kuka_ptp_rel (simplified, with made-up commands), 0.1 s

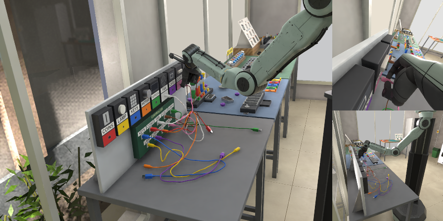R joints 69 36 74 -27 -76 73, 275 -725 1057, 26 -28 -93, -72 -69 0, 0, tips 21 42 129, 25 67 131, 8 55 75, -14 52 67. Torso joints 778. Base. Camera 825 767 1550, -26 -89 -36, -95 31 -8

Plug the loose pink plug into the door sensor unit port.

PTP_REL {A1 -0.26, A2 0.48, A3 -0.69, A4 -0.46, A5 -0.17, A6 0.72}
GRIP(0.5)
